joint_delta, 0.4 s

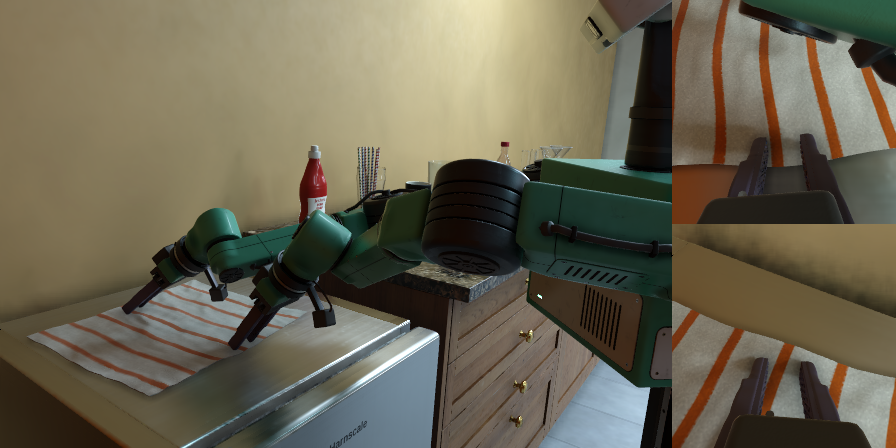R joints 73 34 -83 46 41 -43 57, 737 -393 15, 68 -30 -67, -40 -92 0, 26. L joints 101 -14 -119 74 73 -41 65, 535 -230 19, 47 -37 -80, -63 -78 -1, 26. Torso joints 686. Camera 498 581 387, -12 -97 -22, -99 12 4

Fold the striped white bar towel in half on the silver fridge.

R498490498481506509493500 L496497498494500501498500
